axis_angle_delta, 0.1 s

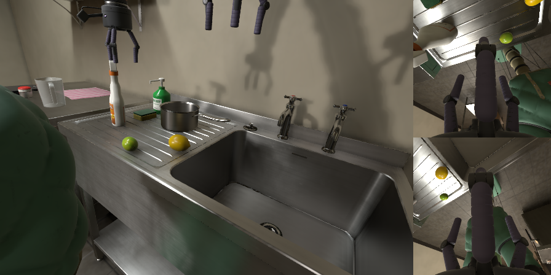R 458 -187 647, 0 0 -100, 0 -100 0, 102. L 488 232 557, 0 1 -100, 14 -99 -1, 81. Camera 79 -394 610, 77 50 -41, 57 -82 8

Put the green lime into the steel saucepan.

right position: 0.0 0.0 0.0; rotation: 0.14 -0.92 0.38 0.1; gripper: 10.2
left position: -2.2 -3.8 -5.6; rotation: -0.03 -0.03 1.00 5.0
